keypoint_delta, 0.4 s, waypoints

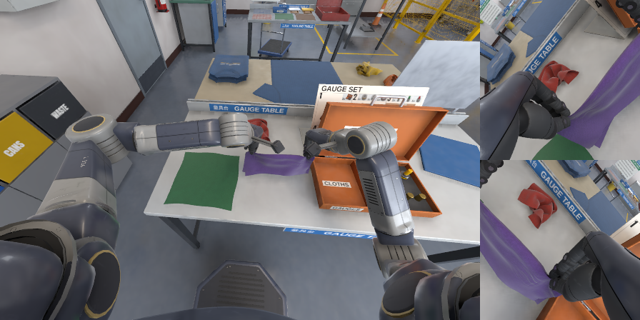R 238 453 379, 1 100 9, -22 -9 97, 0, tips 14 37 125, 21 48 125, 5 49 126, -13 47 121, -28 49 109. L 46 451 397, 0 100 10, -41 9 -91, 0, tips 15 -40 125, 21 -51 126, 5 -49 125, -12 -47 122, -28 -49 110. Base. Head 5 52. Camera 605, 0 79 61, 100 0 0

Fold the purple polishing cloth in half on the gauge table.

R495490539500500502500500502t505531486i498484493m500491495r500500500l500500500 L495490540498500496502500504t504469486i499519492m500507496r500500500l500499500 B500500500 E501498
